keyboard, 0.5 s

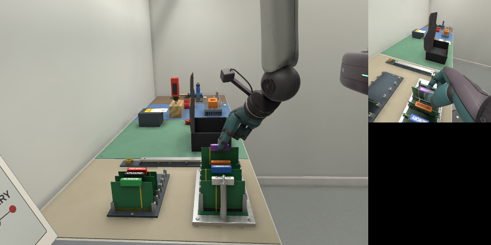R 91 251 662, -49 87 3, 10 2 99, 1, tips 15 36 124, 16 58 125, 6 45 63, -10 43 56, -22 41 51. Base. Camera 385, -1 27 96, 100 3 0

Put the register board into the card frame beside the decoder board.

> f5 x1
